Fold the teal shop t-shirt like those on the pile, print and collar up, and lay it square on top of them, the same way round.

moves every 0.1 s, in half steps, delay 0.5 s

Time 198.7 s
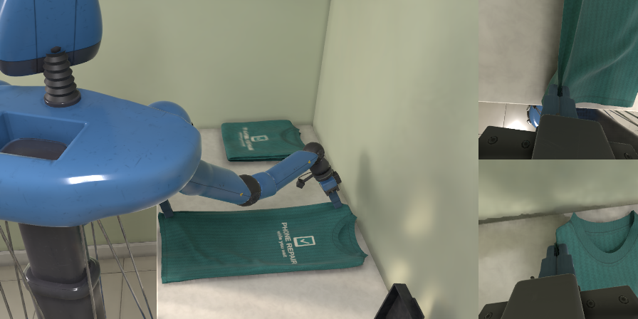C535 R602794600548587487514478403005e516741553 L454794579534592481514475404005e378769542

R499516516502500498500 L497518516501500504500
R497516514504498499500 L497516514501500504500
R498512510 L498512512501500504500
R498510508 L498510508
R501506506 L499508506
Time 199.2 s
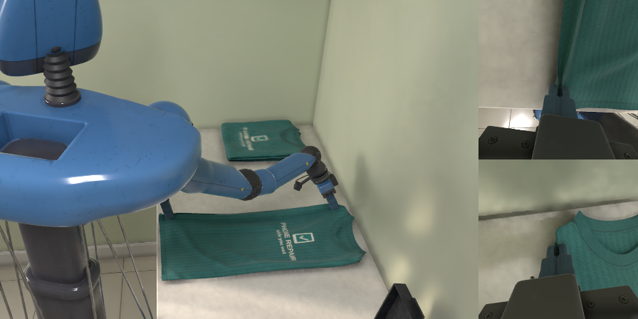C535 R602800605548587489514481403005e516738555 L454800584529594481513476404005e380769544

R499504504
L498502502
hold
L498500500500502502500
L500498500
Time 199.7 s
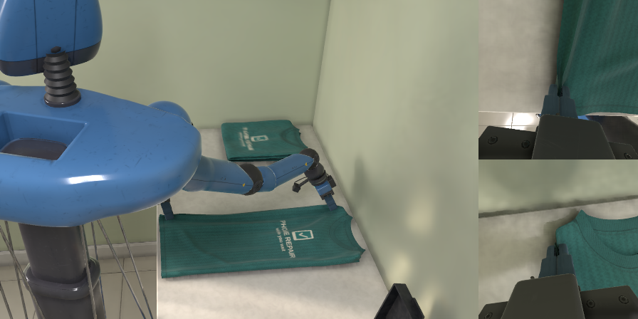C535 R601804608549587491514482403005e517735558 L453804588526595481514477404005e381768545

L500498500502500500500
hold
hold
R500498502502500498510 L500498502500500500510
R499498504502500498520 L499498506500500500520
